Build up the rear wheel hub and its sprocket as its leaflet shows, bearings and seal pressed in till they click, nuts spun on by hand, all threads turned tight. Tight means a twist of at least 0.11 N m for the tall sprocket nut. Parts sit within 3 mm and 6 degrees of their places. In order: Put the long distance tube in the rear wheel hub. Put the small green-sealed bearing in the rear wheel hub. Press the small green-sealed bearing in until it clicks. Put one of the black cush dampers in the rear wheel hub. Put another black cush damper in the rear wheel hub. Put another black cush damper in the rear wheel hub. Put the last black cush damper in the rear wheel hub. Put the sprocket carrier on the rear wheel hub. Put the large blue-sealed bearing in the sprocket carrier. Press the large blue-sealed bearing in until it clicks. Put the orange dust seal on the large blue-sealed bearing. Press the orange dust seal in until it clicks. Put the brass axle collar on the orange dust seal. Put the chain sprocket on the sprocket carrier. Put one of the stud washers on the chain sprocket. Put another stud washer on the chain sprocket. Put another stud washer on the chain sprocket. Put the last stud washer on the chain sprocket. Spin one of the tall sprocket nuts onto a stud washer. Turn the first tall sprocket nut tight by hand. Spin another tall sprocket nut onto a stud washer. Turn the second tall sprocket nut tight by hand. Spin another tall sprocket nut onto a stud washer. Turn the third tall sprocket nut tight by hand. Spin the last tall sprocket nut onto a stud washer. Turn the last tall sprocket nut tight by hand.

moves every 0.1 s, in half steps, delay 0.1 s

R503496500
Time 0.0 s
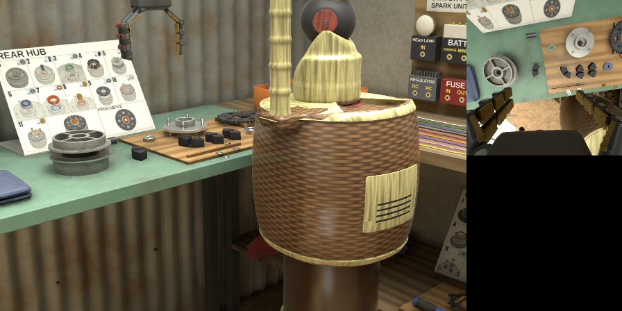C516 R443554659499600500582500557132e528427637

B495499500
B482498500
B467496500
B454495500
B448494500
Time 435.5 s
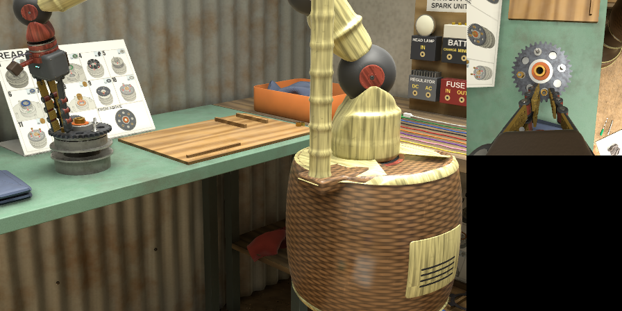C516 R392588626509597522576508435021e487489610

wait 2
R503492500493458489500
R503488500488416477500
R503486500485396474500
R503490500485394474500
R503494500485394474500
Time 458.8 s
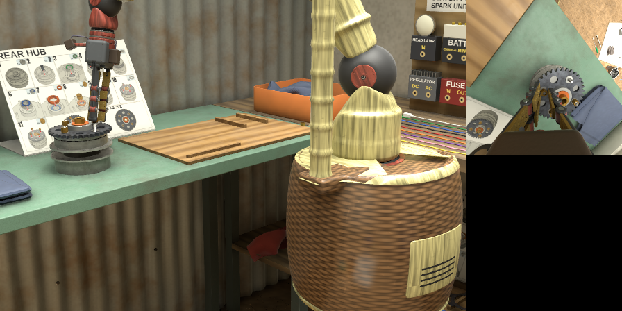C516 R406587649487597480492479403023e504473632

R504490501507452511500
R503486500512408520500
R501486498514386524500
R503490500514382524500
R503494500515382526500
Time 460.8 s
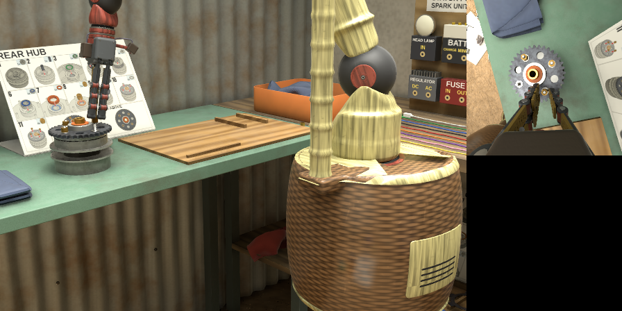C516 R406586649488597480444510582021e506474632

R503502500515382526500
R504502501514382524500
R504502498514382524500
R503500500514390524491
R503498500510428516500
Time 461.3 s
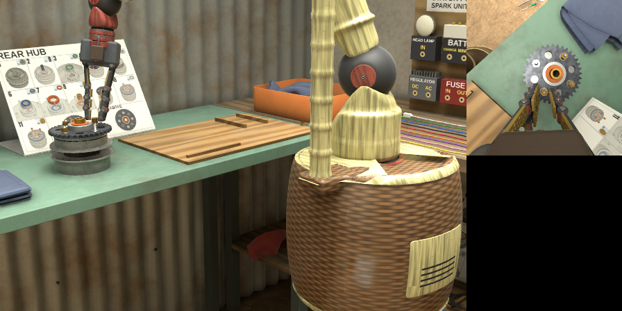C516 R406587649488597480403484481021e506475632

hold
hold
hold
hold
R503496500498506499496
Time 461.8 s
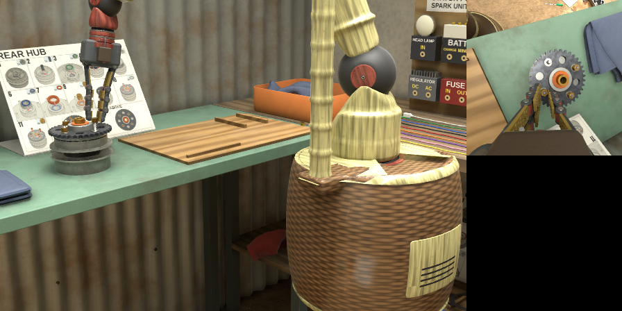C516 R406587649487597480410480460014e506475631

R503496500494544492500
R503496500488586483500
R503496500487608479500
R501496498488610477500
R501496498486612476500
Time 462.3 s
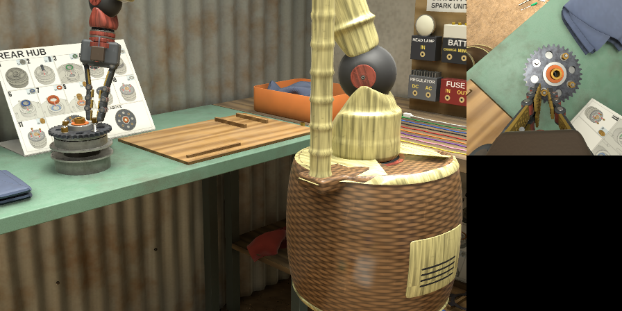C516 R406587649487597480402491520014e506475631

R503496500485612477500
R503496500485612477500
R503496500487612479500
R503496500486612476500
R503496500485612477500
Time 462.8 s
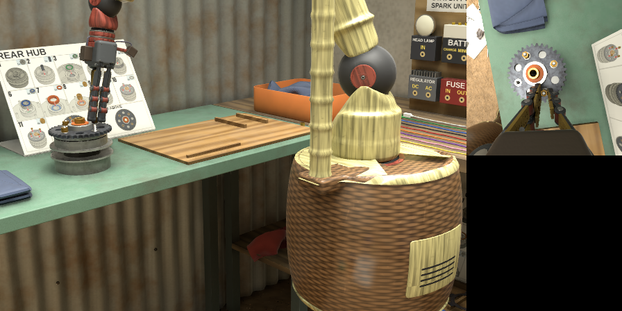C516 R406587649487597481465514593014e505475631

R503496500485612477500
R504496498485612477500
R504496498485612477500
R504496498485612477500
R503496497485612477500
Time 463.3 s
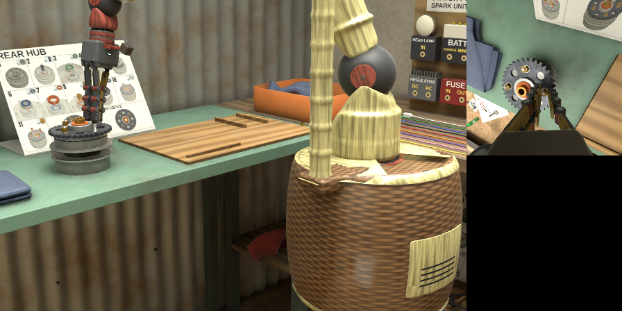C516 R406587649487597480562523575014e505474632

R501496498485612477500
R501496498487612479500
R501496498487612479500
R501496498487612479500
R501496498485612477500
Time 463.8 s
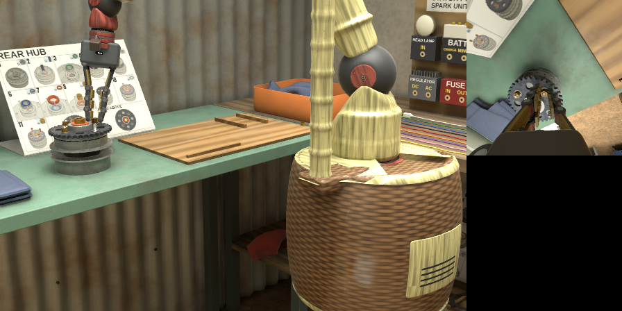C516 R406588649488597480598509485014e505474632

R501496498485612477500
R501496498487612479500
R501496498487612479500
R501496498487612479500
R501496498485612477500
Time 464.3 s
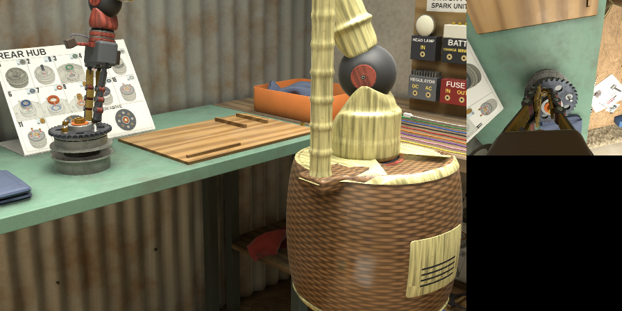C516 R406587649487597481539487409014e505474632

R501498498487604479500
R501498498490566487500
R501498498495526496500
hold
hold
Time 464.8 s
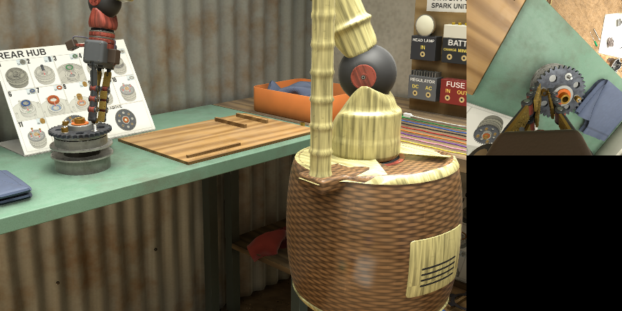C516 R406587649487597480479478405014e504474632

R501496498500500500510
R501496498500500500506
hold
hold
hold
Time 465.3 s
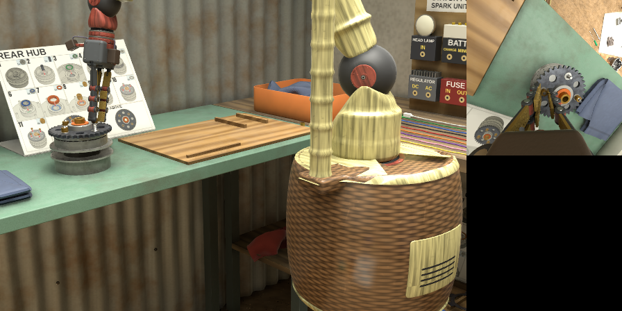C516 R406587649488597480479478405015e504474632

R503498500
R504498501500492503500
R504492501505452512500
R504488498512408520500
R504486498514386524500
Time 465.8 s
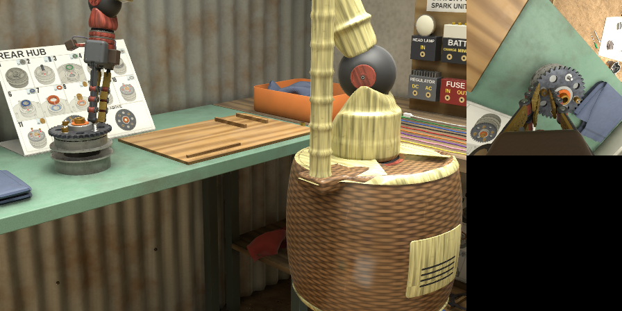C516 R406587649487597480502480402020e505473632

R504490498515382523500
R502492501515382526500
R501494498515382526500
R503496500514382524500
R503496500514382524500
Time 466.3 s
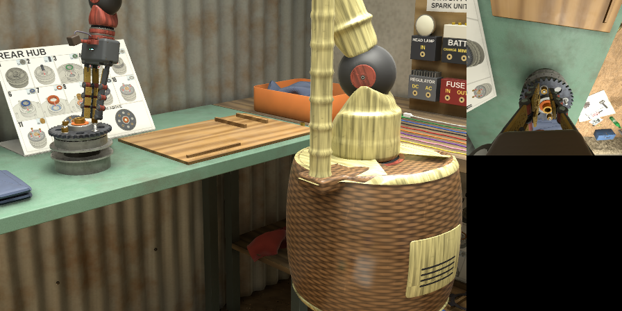C516 R406586649487597480588502453020e505474631

R503496500515382526500
R503496500515382526500
R504496498515382526500
R503498500515382523500
R503496500515382523500
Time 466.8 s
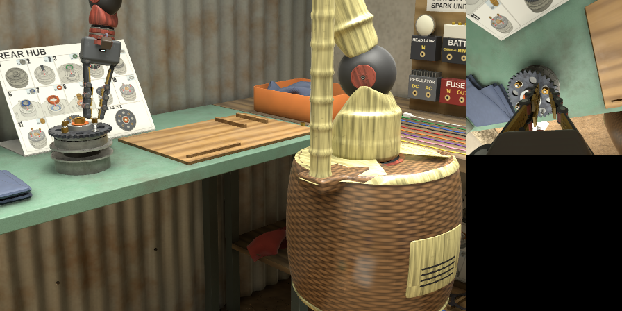C516 R406586649487597480581522555020e506474631

R503496500514382524500
R503496500515382526500
R504496501515382526500
R504496498515382526500
R503496500514382524500
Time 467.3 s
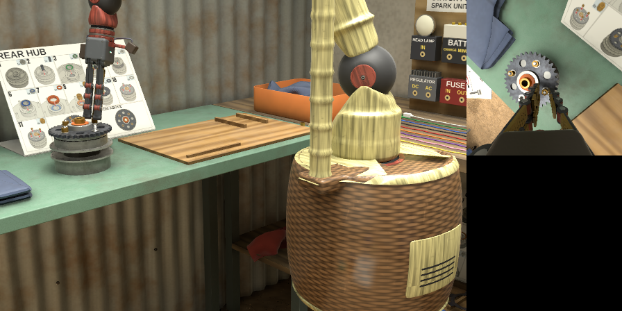C516 R406586649487597480486518597020e506475631

R503498500514382524500
R503502500515382526500
R503504500515382526500
R504502498515382526500
R504502498515382526500
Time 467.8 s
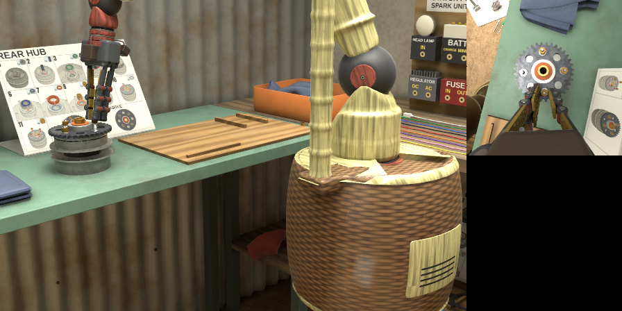C516 R406587649487597480406495535020e506476632

R504500498515390523491
R503498500508428515500
hold
R503496500502496501500
Re486500504
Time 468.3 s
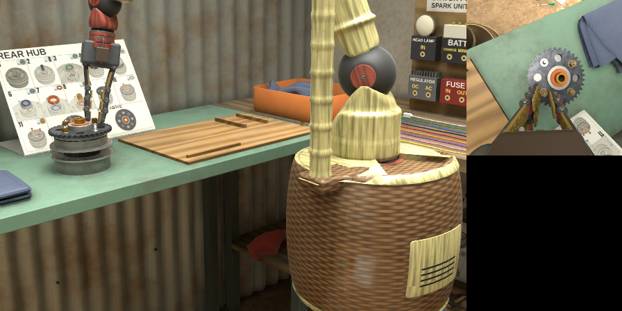C516 R406588649487597480406482472017e506476632

hold
R503496500498508499500
R503496500494546492496
R503496500488590483500
R503496500485612477500
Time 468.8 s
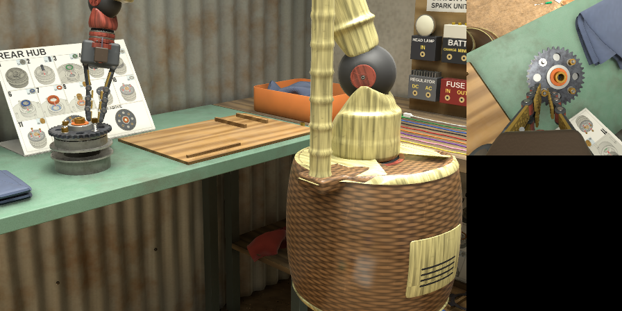C516 R406588649487597480401486493014e506475631

R503496500486616476500
R503498500486618476500
R504498498486618476500
R504496498484618476500
R504496498484616476500
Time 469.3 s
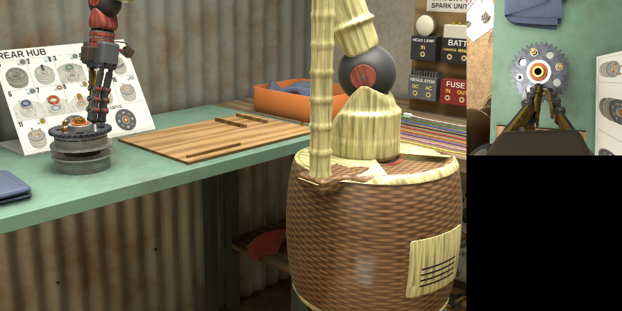C516 R406588649487597481445509583014e505475631

R503496500484616476500
R504496498485618474500
R504496498484618476500
R504496498485618477500
R503496497485616477500
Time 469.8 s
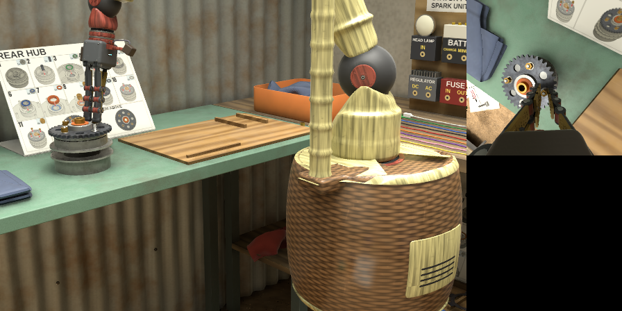C516 R406588649487597480547523585014e505474631

R503496497484616476500
R501496498484618476500
R501496498485618477500
R501496498485618477500
R501496498485618477500
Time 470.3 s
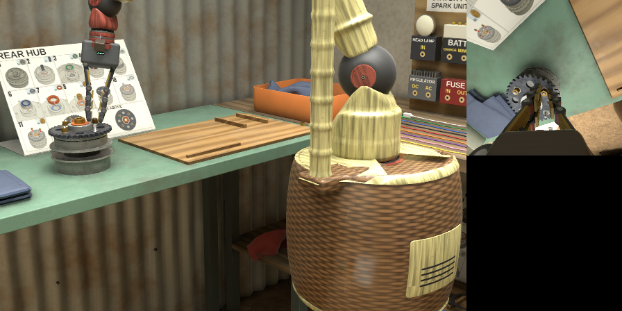C516 R406588649488597480599514508014e505474632

R501498498485618477500
R501498498485616477500
R501496498485616477500
R501496498485618474500
R501496498485618474500
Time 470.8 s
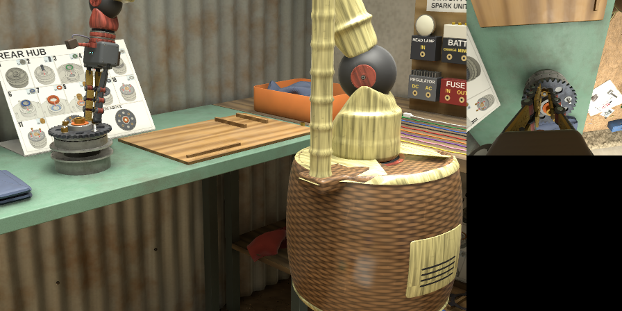C516 R406588649487597480546488412014e505474632

R501496498485610477500
R501496498490570487500
R501496498495528496500
hold
hold
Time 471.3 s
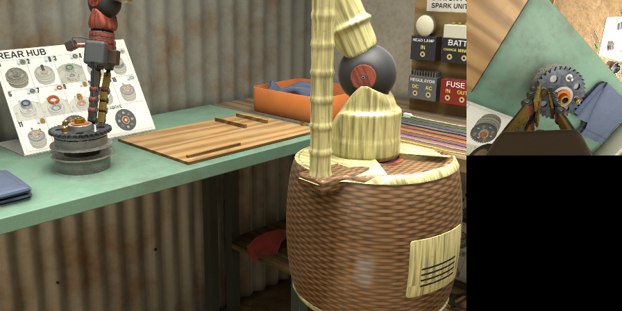C516 R406588649487597480483478404014e504474632

R501496498500500500510
R501496498500500500506
hold
hold
hold
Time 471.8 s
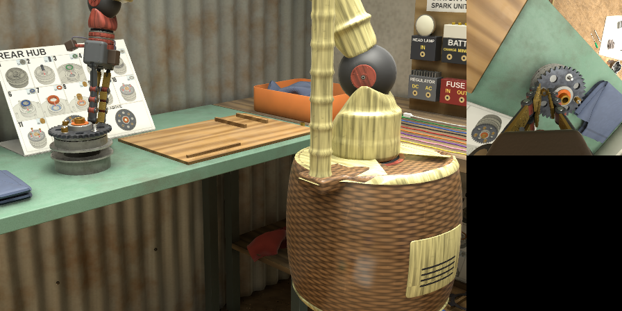C516 R406588649488597480483478404020e504474632

hold
R506498499500490503500
R504494498507452511500
R504490498512408520500
R503488500514386524500
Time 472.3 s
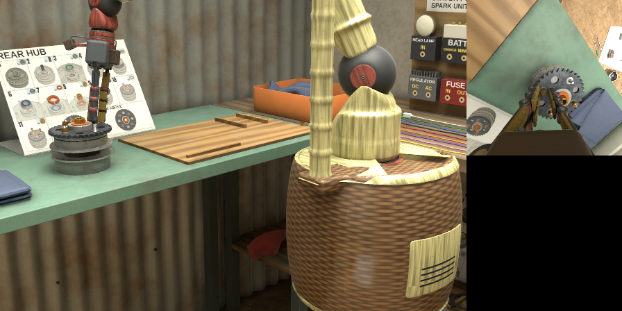C516 R406587648487597480516482403020e505473632

R504488501514382524500
R503492500514382524500
R503494500515382526500
R503496500515382526500
R503496500515382526500
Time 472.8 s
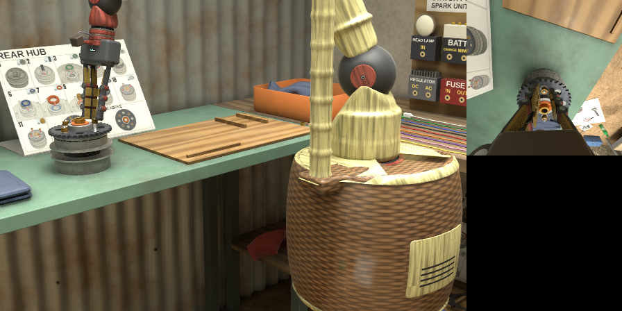C516 R406586649487597480594506467020e505474632

R503496500514382524500
R503496500514382524500
R503496500515382526500
R503496500515382526500
R503496500516382524500
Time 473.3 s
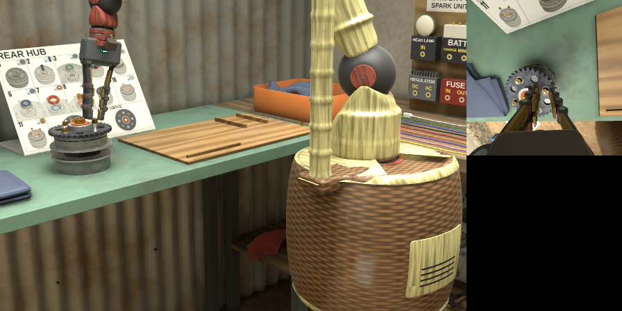C516 R406586649487597480571523567020e506474632

R503496500516382524500
R504496498514382524500
R503496500514382524500
R503496500515382526500
R503496500515382526500
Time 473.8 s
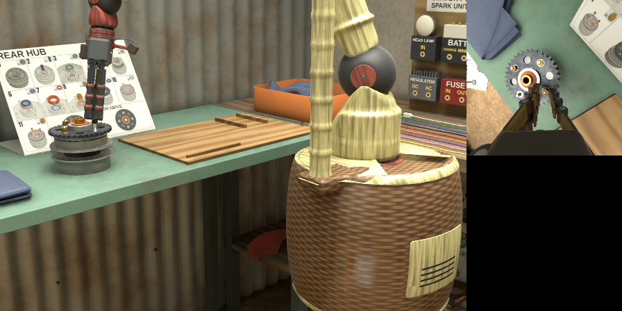C516 R406586649487597480471516595020e506475631

R504498498515382526500
R503502500515382526500
R503504500516382524500
R503504500516382524500
R501502498514382524500
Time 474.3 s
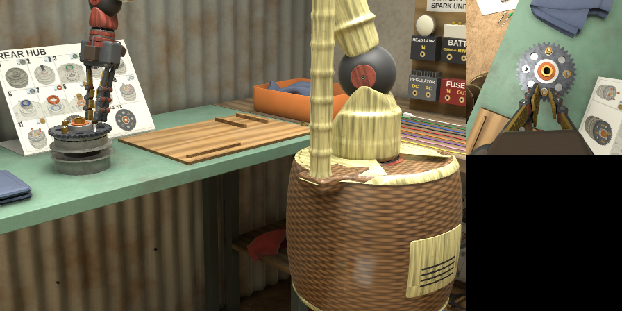C516 R406587649487597480403491521020e506476631

R503500500512390523491
R503498500508428515500
Re489498501
hold
R504498498500500500500
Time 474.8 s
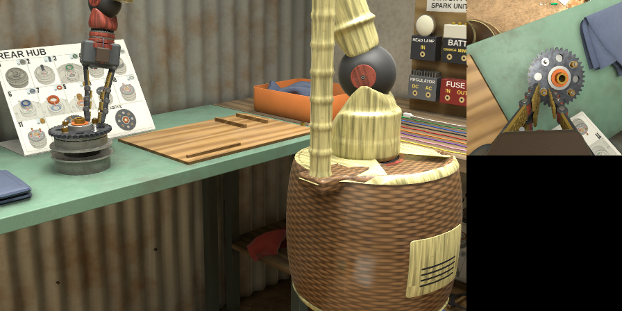C516 R406588649488597480407482468016e505476632

hold
R501496498498508499500
R501496498494544492496
R501496498490584484500
R501496498487608479500
